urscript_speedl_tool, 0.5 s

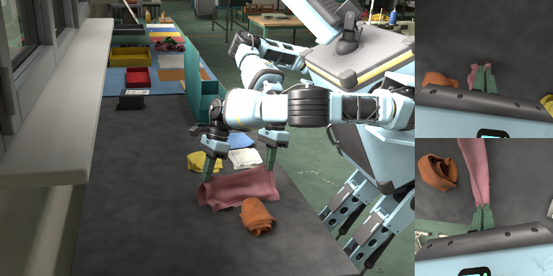R 206 613 1204, -10 97 -23, -38 17 91, 3. L 6 614 1125, -24 93 -27, -37 17 91, 3. Base. Camera 710, 1 40 92, 100 -2 0

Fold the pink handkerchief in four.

speedl(in_tool([-0.007, 0.086, 0.036, 0.31, 0.00, 0.06]), a=5) # right
rq_move(255) # right
speedl(in_tool([-0.013, 0.085, 0.036, 0.30, 0.05, 0.11]), a=5) # left
rq_move(255) # left
set_base([0.000, 0.000, 0.000])
